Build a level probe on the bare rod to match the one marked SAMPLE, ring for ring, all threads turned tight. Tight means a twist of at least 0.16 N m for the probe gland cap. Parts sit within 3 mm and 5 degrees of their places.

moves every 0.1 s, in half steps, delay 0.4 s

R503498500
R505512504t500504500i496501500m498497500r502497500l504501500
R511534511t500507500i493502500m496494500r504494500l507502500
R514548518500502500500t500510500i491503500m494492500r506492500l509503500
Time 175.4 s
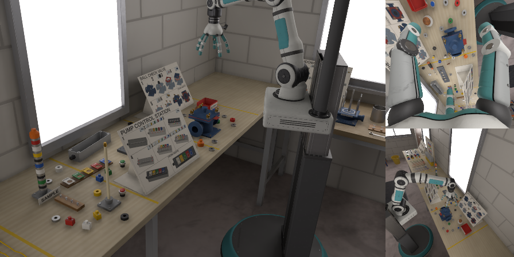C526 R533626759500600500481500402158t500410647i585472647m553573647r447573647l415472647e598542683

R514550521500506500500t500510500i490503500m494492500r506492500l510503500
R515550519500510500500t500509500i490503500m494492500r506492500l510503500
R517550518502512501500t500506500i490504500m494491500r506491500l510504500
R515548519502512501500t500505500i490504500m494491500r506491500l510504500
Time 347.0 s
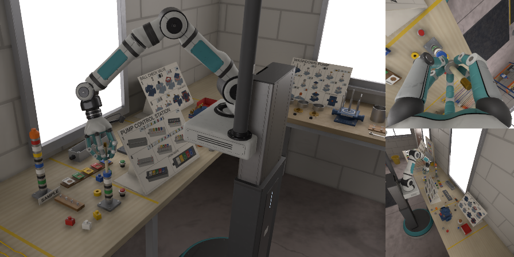C526 R425685562532589466449486415027t500481646i524496648m516519648r489517646l484494644e481567597

R501516506t500499500i500501500m500499500r499500500l500499500
Ri501500500m500500499l500499500
R499500504t500498500m500500499r499500500l499499500
Ri501500500r500501500l498499500
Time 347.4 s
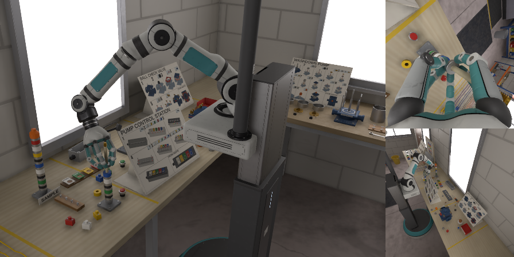C526 R425695562539582458448483417028t500481646i525495648m517520648r489518646l484494645e475575598

R502496501t500496500i502498499m501502500r498503500l495499500
Rt500492500i504497499m502504499r495506500l490498501
Rt500491501i504496499m501504499r494506501l489498502
hold
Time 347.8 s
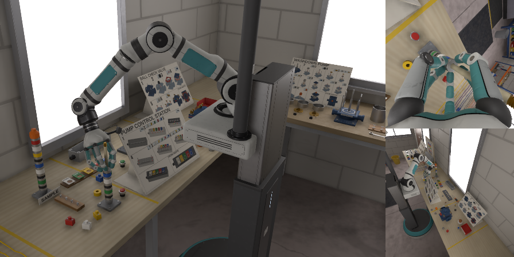C526 R424696563539582458448483417030t500479646i526495648m517521648r488518646l484493645e474576599

Ri501498500
R500496503l497499501
R492490514506500505500
R482482527511500511500l499500500
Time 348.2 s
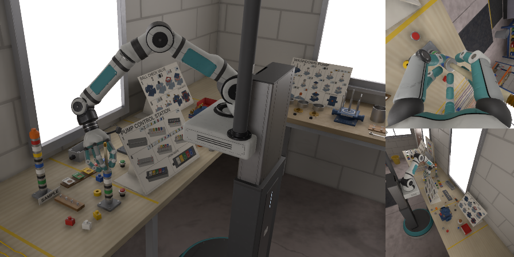C526 R424696563539582459448483417042t500471646i529492647m518524647r484523646l474491646e475575599

R467472540519500518500
R457464553526502522500
R453464557527504524500
R455468561529506525500t500502500i497500500m499499500r501498500l501500500
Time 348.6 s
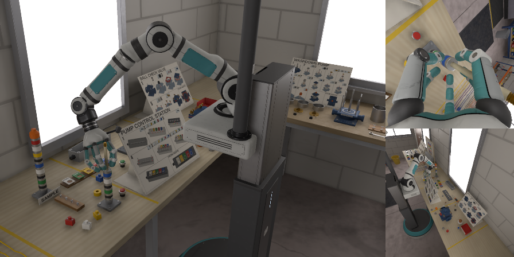C526 R422695565537584461448484416045t500469647i530491647m519525647r482525647l471490647e476574599

R462480569529506525500t500503499i496501499m498497499r502497499l503501499
R472492575529506525500t500506498i491503497m495493497r505493497l508503498
R483500581527506524500t500501500i499500500m499500500r500499500l499500500
R491504584524506521500m500501501r499501501l499500501
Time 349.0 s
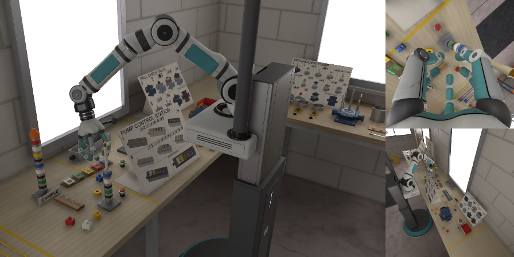C526 R412689577522595477448491415045t500469647i530491647m519525647r482525647l471490646e481567600

R500510594515508514500
R509512603505508506500
R518514608502508501500i501500500
R526516606500510500500
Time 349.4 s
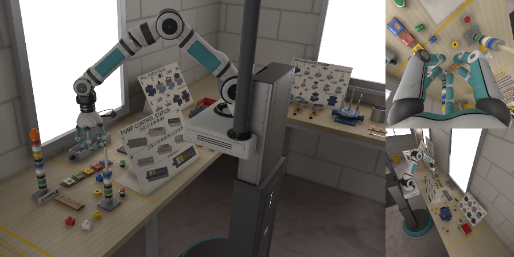C526 R406688594504600496445499416037t500473646i524492646m516522645r485521646l474492646e485562603

R534516603500510500500
R541518600501508498500
R545518598501508498500
R548520598502508501500
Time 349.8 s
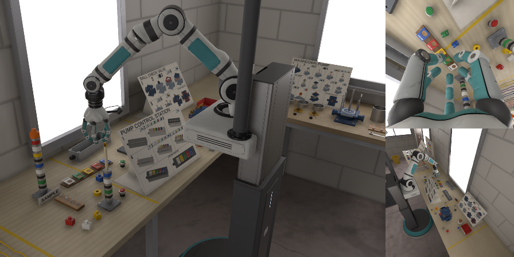C526 R407691616500600500440500420040t500472647i527491647m517523647r483523647l473491647e486562613

R550520595502508501500
R552518593500510500500
R552518596500510500500
R552518596502508501500
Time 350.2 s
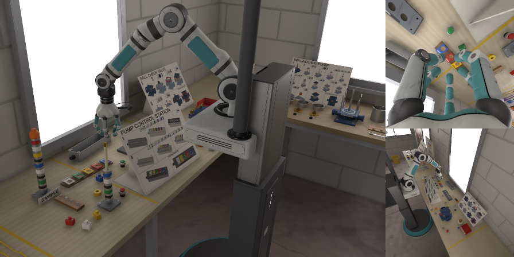C526 R416695638500600500435500424040t500472647i527491647m517523647r483523647l473491647e488561623

R553518594501508498500
R553518594501508498500
R552518596502508501500
R552516596502510501500
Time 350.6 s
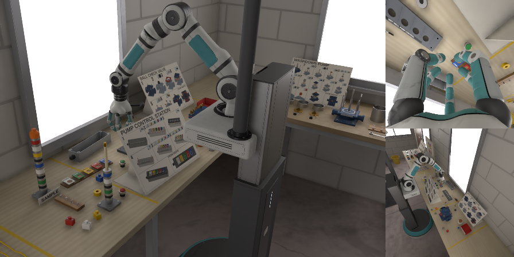C526 R427700659500600500430500429040t500472647i527491647m517523647r483523647l473491647e491562634

R554516597501510498500
R552516596501508498500
R552516596500508500500
R552516596502508501500
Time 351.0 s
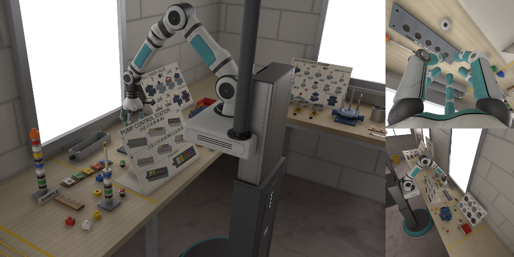C526 R438704680500600500426500433040t500472647i527491647m517523647r483523647l473491647e494564645

R553514594502508501500
R552514593501510498500
R550516595501510498500
R550518595502508501500
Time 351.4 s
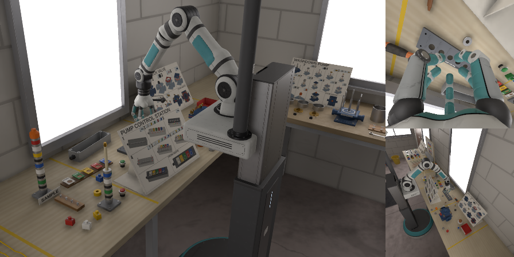C526 R449708701500600500421500438040t500472647i527491647m517523647r483523647l473491647e499569656

R550518595502508501500
R550518595501508498500
R548520595501508498500
R548524595502510501500
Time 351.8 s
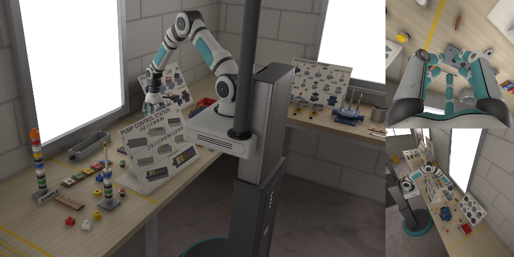C526 R460712722500600500417500444040t500472647i527491647m517523647r483523647l473491647e504576668

R546528594502510501500
R543530589502508501500
R534528574
R523524556501502498500
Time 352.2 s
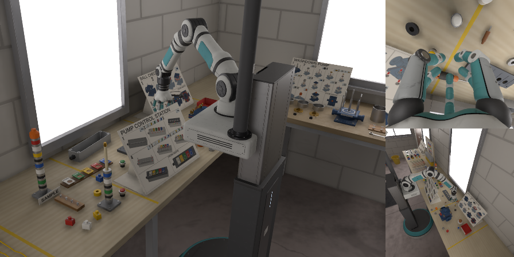C526 R470716743500600500414500449040t500472647i527491647m517523647r483523647l473491647e509588678

R512512530
R504502508
hold
hold
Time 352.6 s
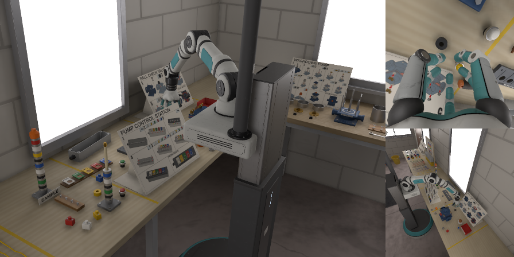C526 R479723761500600499412499453040t500472647i527491647m517523647r483523647l473491647e513603686

hold
hold
R498498496
hold
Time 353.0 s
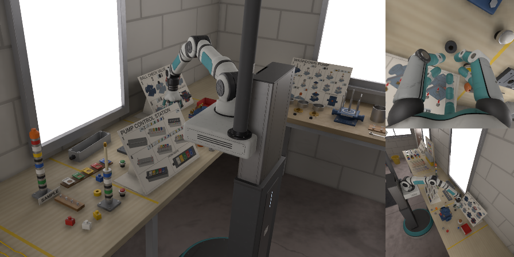C526 R480724764500600500411500453040t500472647i527491647m517523647r483523647l473491647e513604687

R499496494
hold
hold
R516512495
R531526493
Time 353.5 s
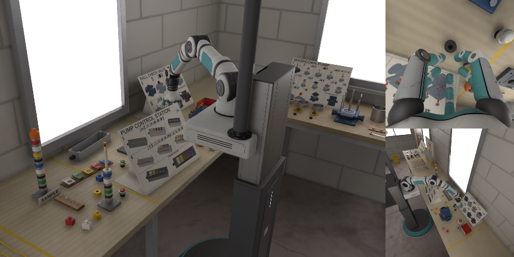C526 R479724764500600500411500453040t500472647i527491647m517523647r483523647l473491647e513604687

R533538493
R528544494502500501500
R516544495
R505534496t500502500i498501500m499498500r501498500l502500500
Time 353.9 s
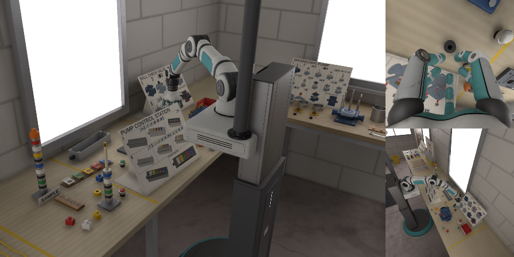C526 R481726763500600500412500453040t500472647i527491647m517523647r483523647l473491647e514604687

R500518497t500505500i495502500m497496500r503496500l505501500
R500508497m497496500
R501504498t500505500i495501500m497496500r503496500l505502500
Rt500505500i495501500m497496500r503496500l505502500
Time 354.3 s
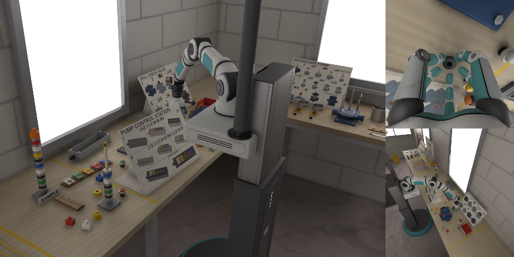C526 R486736762500600500412500453040t500472647i527491647m517523647r483523647l473491647e515609689

Rt500505500i495501500m497496500r503496500l505502500
Rt500501500i499500500m497496500r502498500l501500500
R501500496t500504498i494502497m496495497r504494497l506502497
R501482496t500510494i485505492m491488492r509487492l515505492
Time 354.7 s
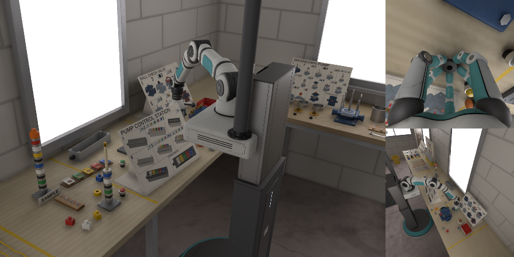C526 R486737762500600500412500453030t500478647i522493647m514519647r486519647l478493647e515610689

R501456493t500516491i478507487m487482487r514482487l522507487
R492430474500498500500t500516491i478507487m487482487r514482486l522507486
R484416452500494500500i479506487
R478416437500492500500
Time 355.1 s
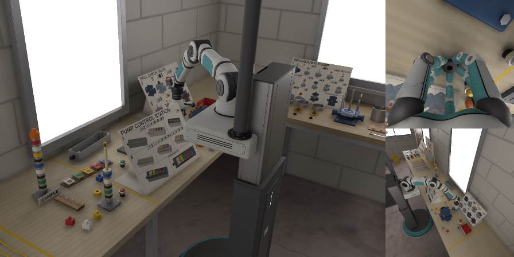C526 R486737762500600500411500453026t500479647i521493647m512517647r487517647l479493647e515609689

R475420428498492499500
R474424422498492499500m487484487
R473428421497492500500
R470432418497492500500r513483488l521505488
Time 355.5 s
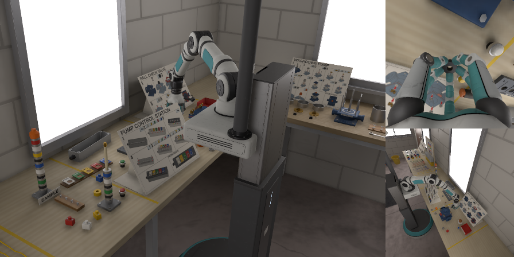C526 R483722756500600501413500451024t500480646i520494646m512516646r488516646l480494646e514590683

R469434415500492500500
R469438413500492500500
R469442413498492499500
R467446411497492500500i479505487m487484488
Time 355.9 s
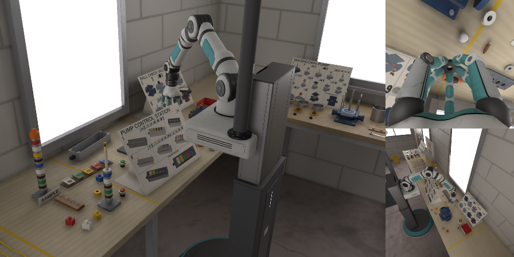C526 R477706739500600500416500446024t500480646i520494646m512516646r488516646l480494646e513573671

R466450410497492500500
R465454407498492499500
R465456407500492500500
R465460405499492502500
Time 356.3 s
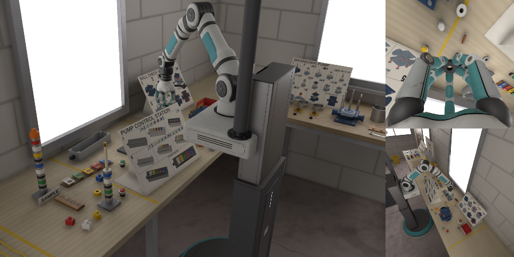C526 R470693720500600501419500441024t500480646i520494646m512516646r488516646l480494646e513560657

R465462405497492500500i478504488m487484489l522504488
R465464405498492499500
R465466405500492500500
R466466403499492502500
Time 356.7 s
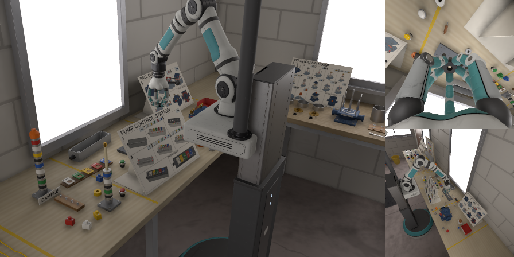C526 R462684700500600501423500436024t500480646i520494646m512516646r488516646l480494646e514551643

R468466404499492502500
R469468403497492500500
R469468403497492500500
R469470403499492502500
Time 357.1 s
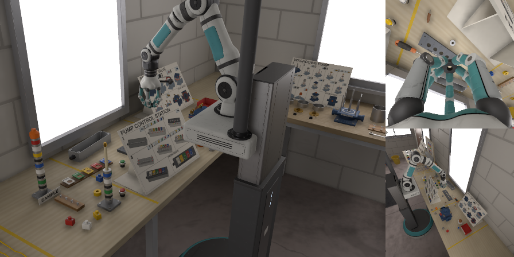C526 R454676679500600501427501432024t500480646i520494646m512516646r488516646l480493646e515545631

R470472401500492500500
R474472399498492499500
R476474400497492500500
R477476399499492502500
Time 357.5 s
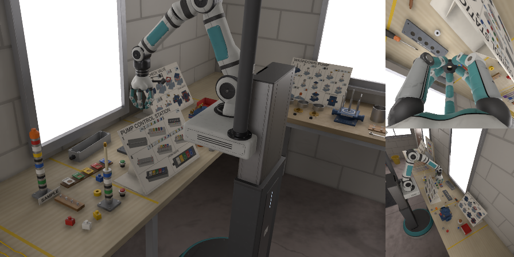C526 R447669657500600500431500427024t500480646i520494646m512516646r488516646l480493646e518542621

R478478397499492502500
R480478398497492500500
R480480398497490500500
R481482397499490502500
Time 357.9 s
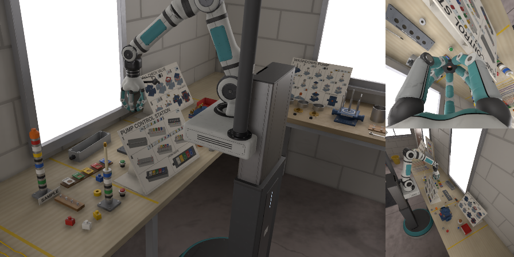C526 R440664635500600501436501423024t500480646i520494646m512516646r488516646l480493646e520541614

R482484395500492500500t500516491i478503487m486485489r514484488l522504487
R482486395498492499500
R482488395497492500500
R484488397497492500500
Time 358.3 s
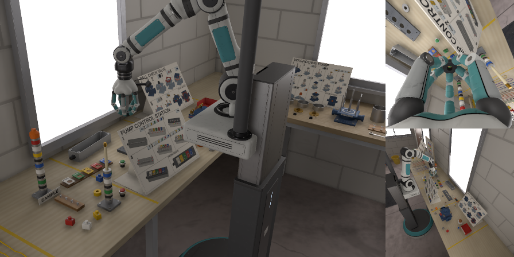C526 R435660612500600500441500419024t500480646i520494646m512516646r488516646l480493646e520540608

R486488398499492502500
R484490397499492502500
R486492398497492500500
R489492413
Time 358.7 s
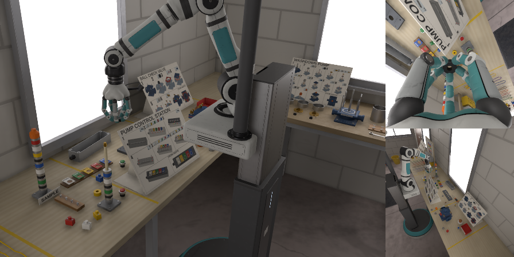C526 R431657589500600501446501416024t500480646i520494646m512516646r488516646l480493646e516542602

R493492437
R497496468
hold
R503498502500500500500
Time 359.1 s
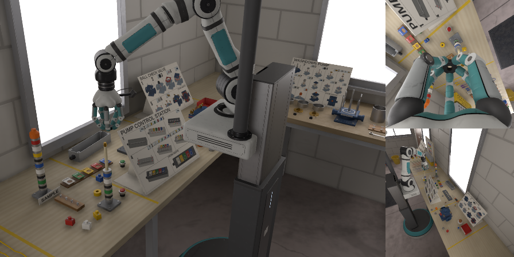C526 R427656567500600500451500413024t500480646i520494646m512516646r488516646l480493646e512544595

hold
R502500501
R502516501
R502532504
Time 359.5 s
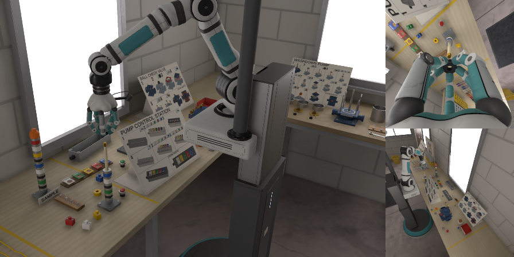C526 R426655560500600500451500413024t500480646i520494646m512516646r488516646l480493646e511545593

R502538504
R503534502
R502524501
R502516501
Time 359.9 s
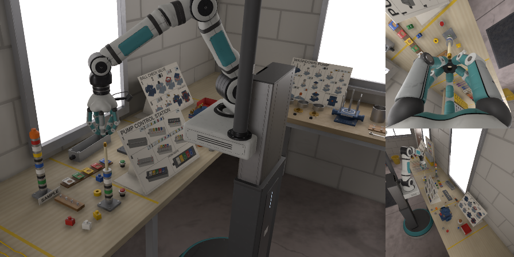C526 R426658560500600500451500413024t500480646i520494646m512516646r488516646l480493646e509546593

R502512501
R504510501
R504506501
hold
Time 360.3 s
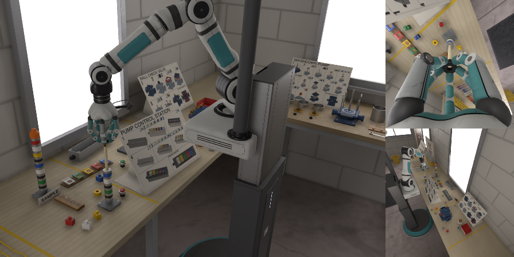C526 R426665560500600500451500413024t500480646i520494646m512516646r488516646l480493646e506548592

hold
hold
hold
Ri477502487m486486489r513484488l522503487
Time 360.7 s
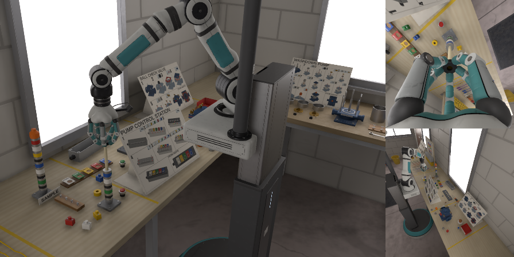C526 R426667560500600500451500413024t500480646i520494646m512516646r488516646l480493646e506548591

R505498504
R506498505
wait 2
R504516505494500495500t500515491i479502488m488487490r513485489l521503488
R502534507487502487500t500512494i482501491m490489493r511488492l518502491
R501544508483506482500t500511494i484500492m491491494r509490493l516502492
R503544510478508480500t500509495i486500493m492492495r509491494l514501493
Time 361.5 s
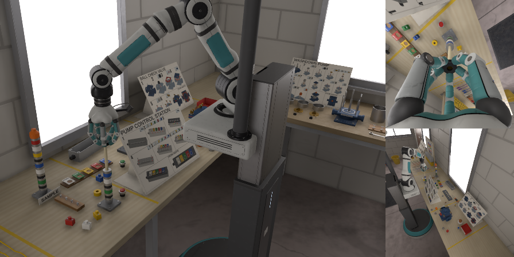C526 R426667560500600500451500413024t500480646i520493646m512517646r488516646l480493646e506548592

R501542511476510479500t500508496i487500494m492493495r507491495l513501494
R501542511474510478500m492493495r507492495l511500495
R500544510473510479500t500506497i488500494r505490495l508503496
R500544510473512479500t500505498l506504497
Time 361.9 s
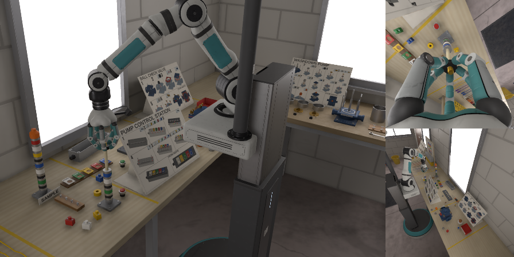C526 R426674561509599490449496414025t500481646i520493646m512517646r488517646l480493646e498552593

R500546510472512481500i488501494r504490496l504505498
R500546510473512482500i490505495r503490496l502505499
R501544508480510487500t501503499i492507496l500505500
R501542508486510492500t500502499i494505497m491492495r502492497l500503500
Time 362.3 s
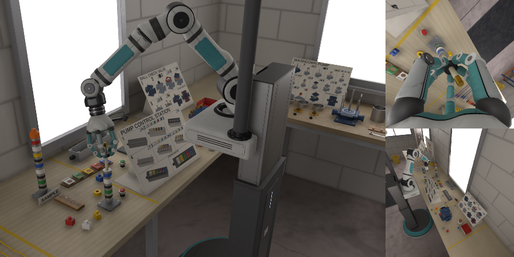C526 R426682562522593470441488420026t500483645i521492647m515519648r490519646l484492644e488560597

R501530506494506495500t500500499i497501498m497497498r501497499l500501500
R502516504t500499500i499499499m500499500r500501500l499500500
R501504506m500499499
R501500506t500499500i499499499m499499499r500501500l499499500
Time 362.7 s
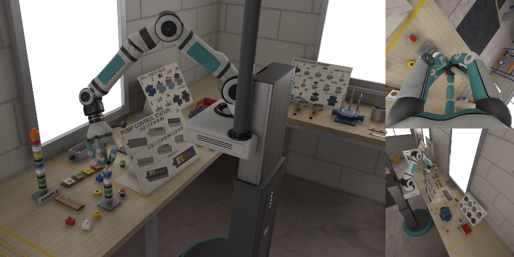C526 R426690562529583453433483428028t500483645i520491646m516521649r489519646l486492643e480568601

Rt500498500i500500499m498499499r499501500l498499500
Rt500497500i501499499m499500499r498503500l497499500
Rt500492501i506499500m500502498r495505500l492498501
Rt500490502i509500500m499503497r494504500l489499502
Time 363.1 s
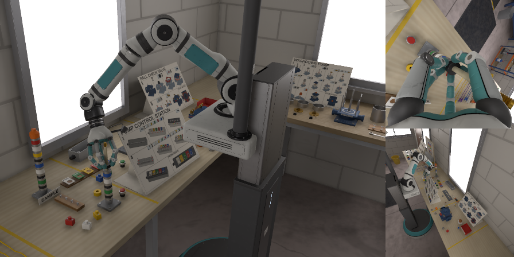C526 R425694563530582451432483429031t500482645i521489647m520524650r489520647l485492644e479570601

Rt500491501i508501500m499502496l490499502
Rt500495501i504502500m499501497r497501500l493500502
Ri501501500m499499499
R502496504t500499500m499499501l498500501
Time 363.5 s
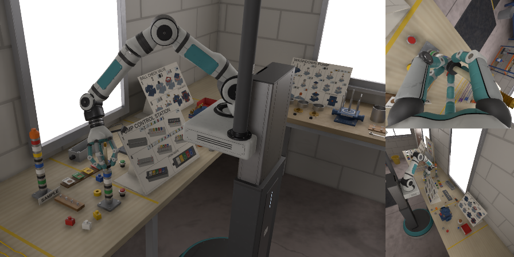C526 R425694563529582451432483429039t500477645i525488646m520526649r486523646l480491644e479570601

R495490516506500505500t500499500
R488482531514500508500i499501500m500499501l499500500
R479470550523500513500
R469464562529500518500
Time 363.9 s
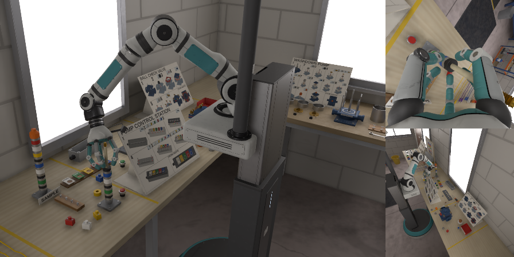C526 R425694563529582451432483429046t500470646i530490646m519526645r482525647l472490646e479569601

R464458566534502519500
R467454565534506519500t500501500m499498500r501499500l501501500
R474448563534506519500i499500500
R484442563534506519500t500504499i495502499m496494498r504494498l506502498
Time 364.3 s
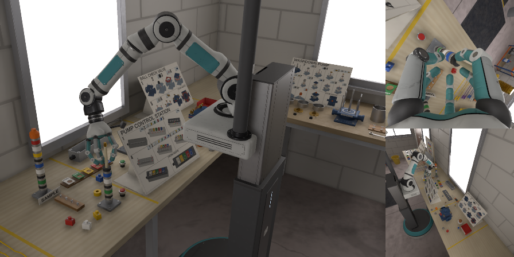C526 R421689572523590462433487427046t500469646i529490646m518526647r482525647l471490646e483564602

R495440565531506519500t500502500i498500500m499499500r500499500l501500500
R507440569526506515500t500502499i498501499m498497499r501497499l503501499
R523442578517506508500t500504499i495502498m496495498r504495498l506502498
R536444584506506502500t500499501i501500501m501501501r499501501l499500501
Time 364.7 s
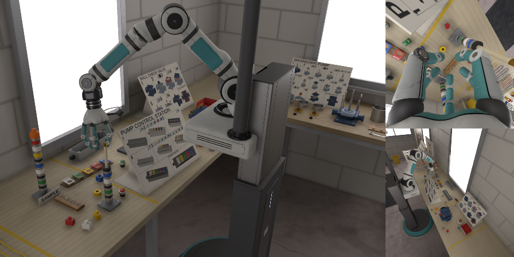C526 R414680586509598485431495427043t500470646i529491646m518524647r483524646l472491646e492556603

R553452584500506500500
R569462581500506500500
R581472575501506498500
R587480570501508498500
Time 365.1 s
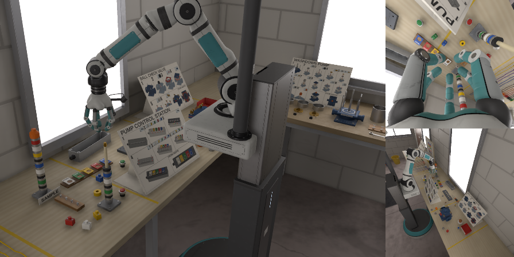C526 R416667603500600500428500430034t500474645i524492645m514520645r486520645l477493645e503548607

R591488565500508500500
R595494564500506500500
R596496562501506498500
R596498562501508498500
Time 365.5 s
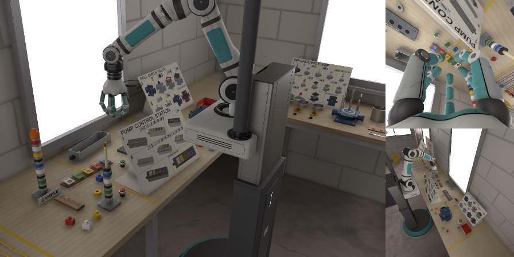C526 R431660620500600500425500434040t500471647i527491646m517523647r483523647l473492647e518541611

R596502562501508498500
R596506562501508498500
R593510562501506498500
R592512564501506498500
